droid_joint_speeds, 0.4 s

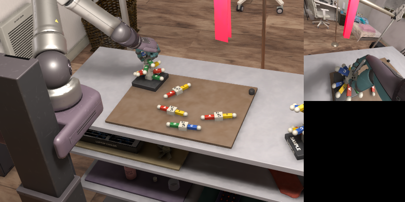R joints -33 62 -40 104 -31 -16 103, 618 -9 139, 21 22 -95, 74 -67 1, 26, tips 14 26 124, 24 67 125, 6 67 125, -10 42 56, -22 41 51. Torso joints 821. Base. Camera -837 -837 1176, 69 40 -60, 42 -90 -12

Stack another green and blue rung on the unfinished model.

[0.00, 0.04, 0.00, -0.02, 0.03, -0.01, -0.01, 0.86, -0.005, -0.046, 0.012, 0.003, 0.024, 0.006, 0.001, 0.025, 0.008, 0.000, -0.003, 0.001, -0.001, -0.002, 0.000, 0.002, 0.000, 0.000, 0.000]
